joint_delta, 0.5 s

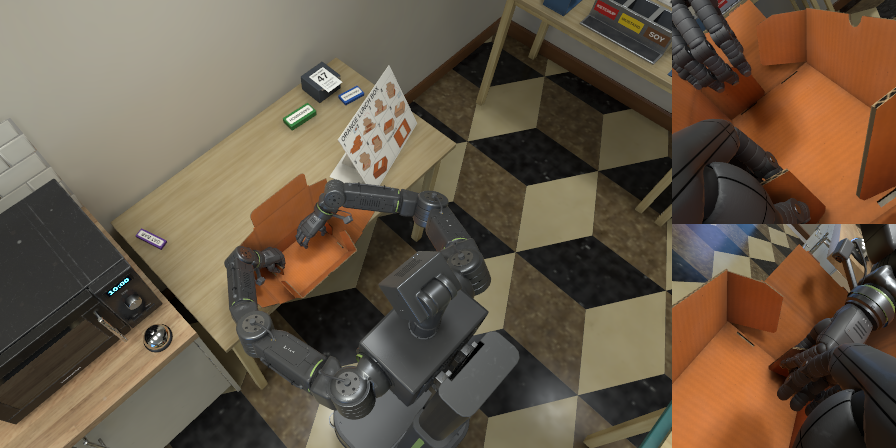R joints 55 34 -58 85 85 -68 -46, 539 -93 882, 3 0 -100, 13 99 0, 58, tips 13 3 105, 18 73 105, 3 74 105, -11 76 103, -24 74 92. L joints 74 16 -99 46 131 -60 -76, 569 42 817, -12 -4 -99, 2 100 -4, 0, tips 16 -34 103, 18 -44 105, 3 -40 104, -10 -37 100, -21 -39 91. Torso joints 720. Base. Camera -106 399 2437, 36 -33 -87, -70 -71 -2

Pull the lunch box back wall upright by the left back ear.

R407679539677435666370478t501512499i500493500m500495500r500493500l500497500 L486474500446508473489501t504464475i498523487m502510495r500501500l498500500 T499 B500500500
